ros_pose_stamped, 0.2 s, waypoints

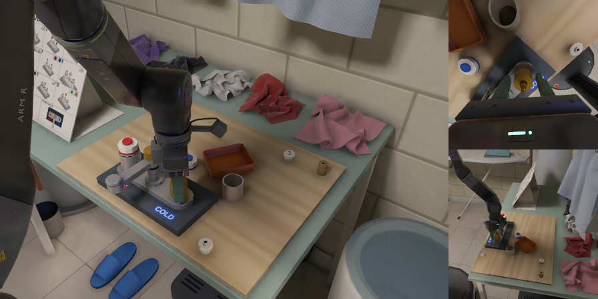R 488 166 75, 0 0 -100, -66 -75 0, 54. Base. Camera 119 -284 619, 59 52 -61, 66 -75 1
pose: {position: {x: 0.4884, y: 0.1664, z: 0.0748}, orientation: {x: 0.936, y: -0.351, z: 0.000, w: 0.001}}
gripper: {position: 0.0536}
base: {forward: 0.0000, left: 0.0000, turn_left: 0.000}

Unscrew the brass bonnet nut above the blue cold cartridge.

pose: {position: {x: 0.4883, y: 0.1664, z: 0.0749}, orientation: {x: 0.937, y: -0.351, z: 0.000, w: 0.000}}
gripper: {position: 0.0216}
base: {forward: 0.0002, left: 0.0002, turn_left: 0.000}
